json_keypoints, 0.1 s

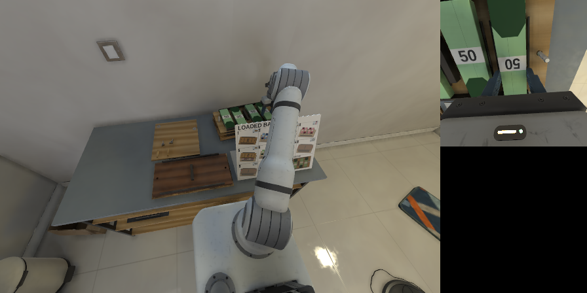R 688 -291 101, 0 1 -100, 10 -99 -1, 50. Base. Head -10 53. Camera -3 137 755, 59 -11 -80, -18 -98 0
{"arm": {"points": [687.7, -292.0, 221.1, 684.0, -256.8, 101.3, 691.1, -326.0, 100.9]}, "base": [0.0, 0.0, 0.000], "head": [-0.178, 0.929]}

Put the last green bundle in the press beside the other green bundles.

{"arm": {"points": [687.4, -293.0, 218.7, 683.5, -252.3, 99.0, 691.6, -332.4, 98.5]}, "base": [0.1, 0.0, 0.000]}
